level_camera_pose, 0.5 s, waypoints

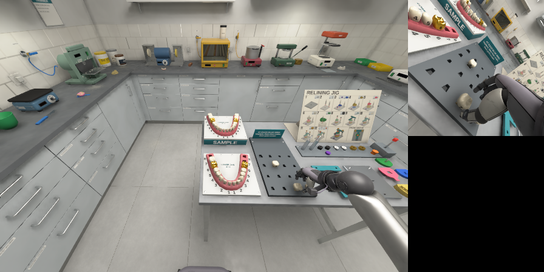R 398 523 284, 0 100 0, 2 0 100, 28, tips 12 10 104, 13 66 105, 5 36 62, -8 34 55. Base. Camera 566, 0 67 74, 100 0 0
R599631321500600500502500600028t500500500i500500500m500500500r500500500 B500500500

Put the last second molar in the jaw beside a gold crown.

R599636321500600500502500600018t500507500i500493500r500500499
